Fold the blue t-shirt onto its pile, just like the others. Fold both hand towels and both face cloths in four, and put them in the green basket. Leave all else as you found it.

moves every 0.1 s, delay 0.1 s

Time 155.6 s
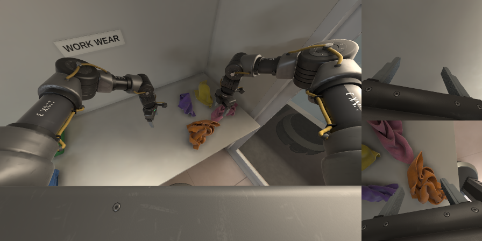C556 R553646366500600500544499410080e589548326 L452667361500600500488500401090e415561328 E500556

R475500509501495500500 L498500499 B500500478
R477500508501496500500 L498500500500499500500 B500500479
R477499508500496500500 B500500480
R477499507500496500500 L499500499 B500500481
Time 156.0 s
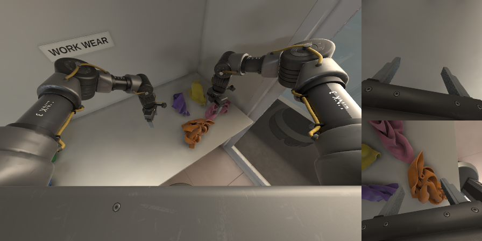C556 R543646370500600500550500413080e579549328 L451667361500600500489500401090e414561328 E500556

R478500506500496500500 L498500499 B500500482
R479500505500496500500 L497499499 B500500482
R480500505500496501500 L497499499 B500500484
R481500504500496501500 L498500499500499500500 B500500485
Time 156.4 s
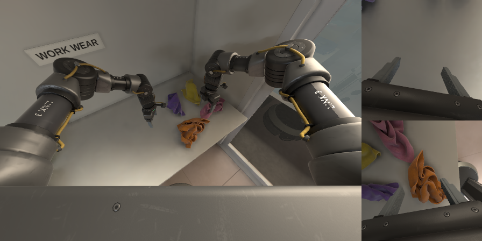C556 R534646372500600500555500416080e570550330 L450667361500600500489500401090e413561328 E500556

R482500504500497500500 L498500499 B500500486
R482500503500497500500 L498500499 B500500487
R484500503501497500500 L497500499 B500500489
R486500503501497500500 L497500499 B500500490
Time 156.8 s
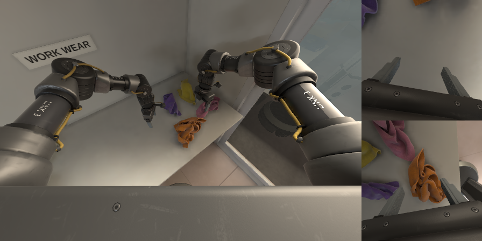C556 R527646374500600500558500419080e562551330 L450667360500600500489500401090e412561328 E500556

R487499503500498500500 L497500499500499500500 B500500491
R489499502500498500500 L497499499 B500500492
R490500501500498500500 L497500499 B500500493
R491500501500498500500 L497500499 B500500495
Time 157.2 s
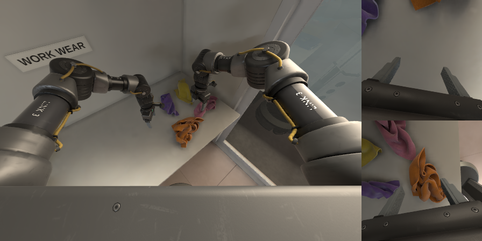C556 R522646375500600500561500421080e557552330 L448667360500600500490500400090e411561327 E500556

R492500501 L497500498500499500500 B500500496
R493500501500499500500 L496499498
L497499499
R497499499 L497500499 B501500500
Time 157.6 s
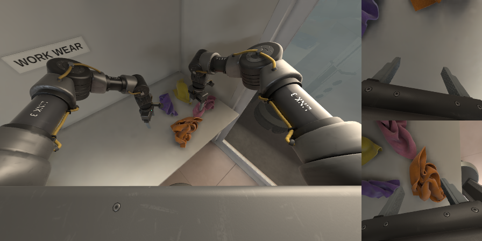C556 R519646375500600500562500422080e553552330 L447667359500600500491500400090e410561327 E500556

R497500496500499500500 L497500499500499500500 B503500500
R498500494 B506500500
R500500492 B509500500
R501500490e510493501 B511500500
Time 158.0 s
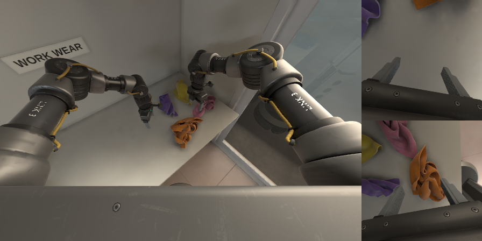C556 R518646373500600500563500422080e555552330 L446667359500600500492500400090e409561327 E500556

R501501488 B513500500
R500500486 B514500500
R500500484 B515500500
R500500484 B515500500
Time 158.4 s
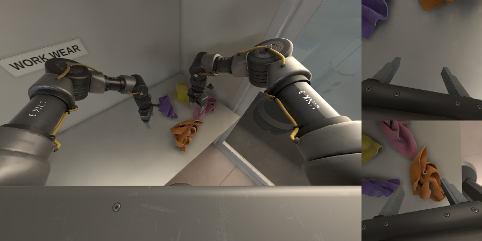C556 R519646367500600500563500422080e560550330 L446667359500600500492500400090e409561327 E500556

R500500484 B515500500
R500500485 B515500500
R500499486 B514500500
R500499487 B513500500
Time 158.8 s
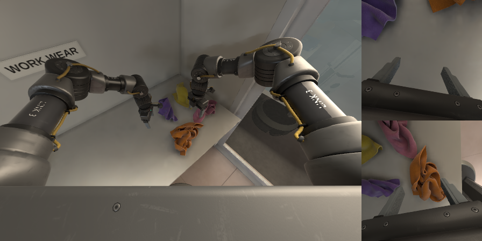C556 R518646361500600500563500422080e564549330 L446667359500600500492500400090e409561327 E500556

R500500489 B510500500
R500500490 B509500500
R500500492 B506500500
B504500500
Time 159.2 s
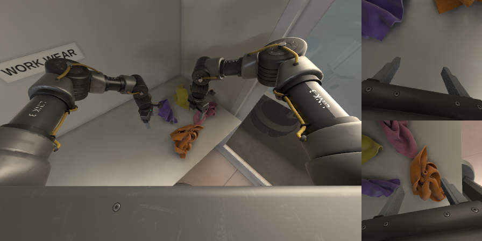C556 R518646357500600500563500422080e566549330 L446667359500600500492500400090e409561327 E500556

L500500499
R500499499
hold
hold
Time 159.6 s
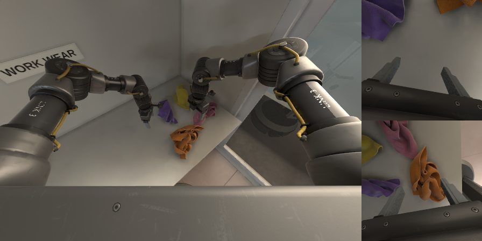C556 R518646356500600500563500422080e566549330 L446667359500600500492500400090e409561327 E500556

hold
R501502501 L502499499500492500497
R503503501500501500497 L503499498500484500500
R503504501500502500500 L504498497500481500500
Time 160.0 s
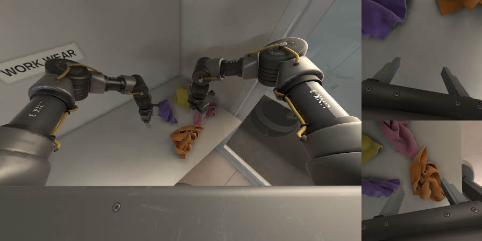C556 R519647357500600500563500422077e566550330 L447667359500600500503500400087e409562327 E500556

R503504501 L504498497500481500496
R503505501500501500500 L505499496500481500500
R504505501500502500500 L504499496500481500500
R504504502 L504499497500481500500
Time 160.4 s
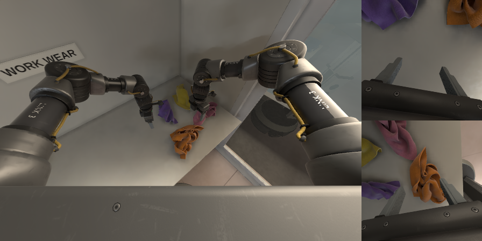C556 R520649357500600500561500420077e567551330 L448667357500600500531500405083e408563326 E500556

R503504502500501500497 L504499497500481500496
R503504501500501500500 L505499497500481500500
R503504501500502500500 L505499498500482500500
R503504501 L504499498500482500500
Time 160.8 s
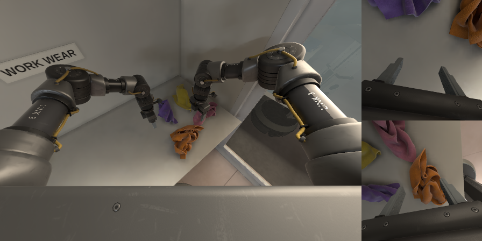C556 R522650358500600500559500419074e568552330 L450666356500600500556500417079e408565326 E500556

R503505501500501500500 L504499497500481500495
R503505501500501500500 L504499497500481500500
R503504501500502500500 L504500497500481500500
R503504501 L505500497500481500500
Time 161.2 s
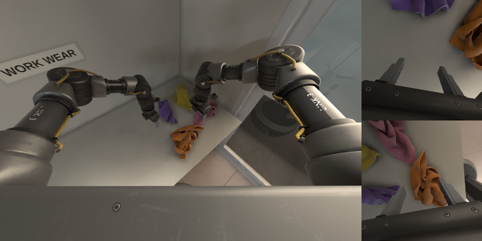C556 R523652358500600499557500418074e568554330 L452666355500600500576500435074e408567326 E500556

R503504501501501500497 L505500497500481500496
R503505501501501500500 L505499498500481500500
R503505501500502500495 L504500498500481500500
R503504501 L504500498500481500500
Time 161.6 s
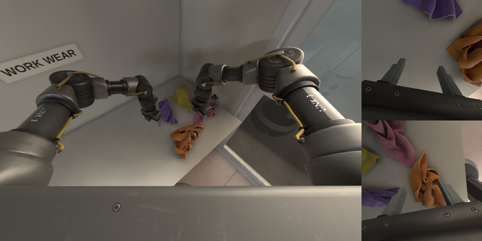C556 R524654359500600500556500417069e569555330 L454666354500600500591500459070e408570325 E500556

R503504501500502500500 L505500498500481500500
R503505501 L505500497500481500500
R504505501500502500500 L505500497500481500497
R504505501 L505501497500481500500
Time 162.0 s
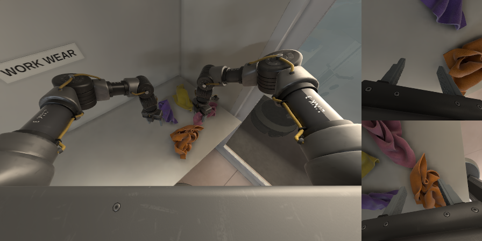C556 R526656360500600500554500416069e570557329 L456666353500600500599500486068e408572325 E500556

R503504501500501500497 L505501498500482500500
R503505501500501500500 L504501498500481500500
R503505502500502500500 L504500498500481500500
R504505501 L505501498500481500500
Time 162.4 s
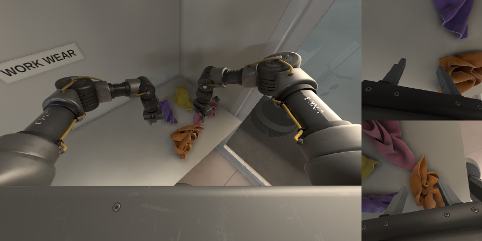C556 R527659360500600500552500414066e570558329 L458666352500600500599499514067e409574324 E500556

R503504501500501500500 L505501498499483500497
R502503500500501500500 L503501499500489500500
R501501500
hold
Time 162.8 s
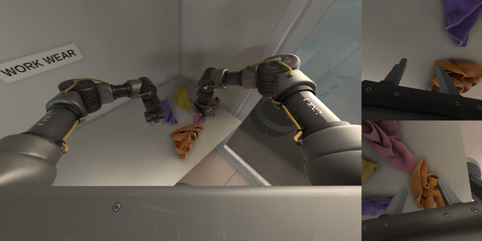C556 R528660360500600500551500414066e570559329 L459667352500600500595500530064e410576324 E500556

hold
hold
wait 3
L499499500
hold
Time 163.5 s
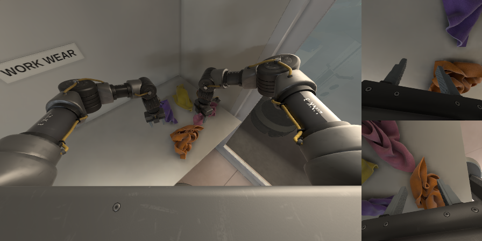C556 R528660360500600500551500414066e570559329 L459667352500600500595500530064e410576324 E500556

hold
hold
R501502500500501500497 L502500499500492500500e504494503
R503504500 L504501498500484500500
R504505501500501500500 L505501498500481500500e505498502
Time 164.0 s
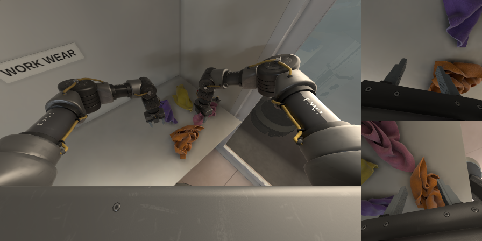C556 R528660360500600500550500413066e571560329 L459667352500600501593500537064e411574325 E500556

R504505501500502500495 L505502497499481500497
R503505501 L506501498500481500500
R503505501500502500500 L506502498500481500496e506501501
R503505501 L505502498500481500500
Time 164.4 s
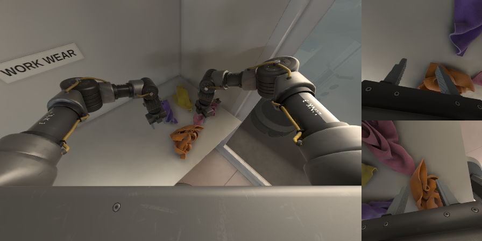C556 R529662361500600500548500412060e571561329 L462667351500600500579500561061e413575325 E500556

R503505500500501500500 L505501499500481500500
R503506500501501500500 L505502498500481500500e505501501
R503505501501502500496 L505502499500481500500e506497502
R503505501500502500500 L505502498500481500500e505499501
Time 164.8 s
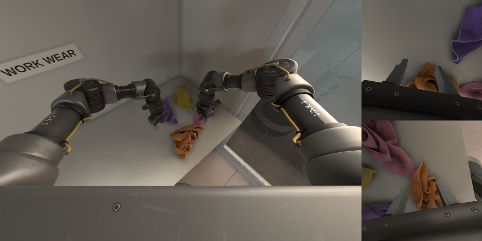C556 R531665361500600500547500411060e572563329 L464668350500600500559500581060e415575325 E500556

R503505501500502500496 L506502498500481500497
R502505500 L505502498500481500500
R503505501500501500500 L505502499500481500496e504503500
R503506501500502500500 L505503499500481500500e506502501
